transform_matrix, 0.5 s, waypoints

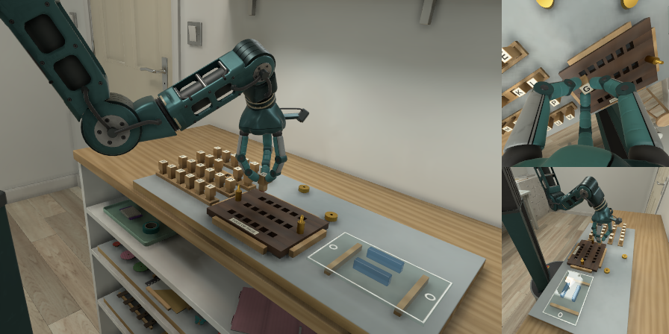R 316 -380 100, -8 -10 -99, -99 11 7, 17, tips 0 -16 152, 14 8 152, -15 9 152. Base. Camera -396 -437 402, 92 11 -37, 14 -99 6
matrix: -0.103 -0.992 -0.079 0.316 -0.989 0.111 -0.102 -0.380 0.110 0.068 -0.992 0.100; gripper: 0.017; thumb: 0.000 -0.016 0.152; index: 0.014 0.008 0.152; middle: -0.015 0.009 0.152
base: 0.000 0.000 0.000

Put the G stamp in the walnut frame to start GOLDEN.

matrix: -0.103 -0.991 -0.082 0.315 -0.988 0.112 -0.108 -0.381 0.116 0.069 -0.991 0.083; gripper: 0.002; thumb: 0.000 -0.009 0.149; index: 0.005 0.004 0.148; middle: -0.004 0.002 0.146
